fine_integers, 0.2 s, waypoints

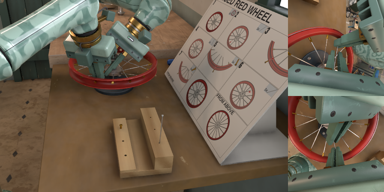R 540 131 75, 3 34 -94, 100 -7 0, 3. L 543 168 80, -54 -41 -73, -78 -8 62, 10. Base. Camera 806 -490 406, -19 84 -50, 97 24 3
54028,13119,7527,-21072,-19614,-3776,262,54340,16823,7984,18848,-14934,-2324,1028,0,0,0

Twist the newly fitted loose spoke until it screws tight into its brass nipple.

54050,12979,7496,-21095,-19623,-3756,0,54337,16787,7987,18853,-14297,-2932,1028,39,-27,0
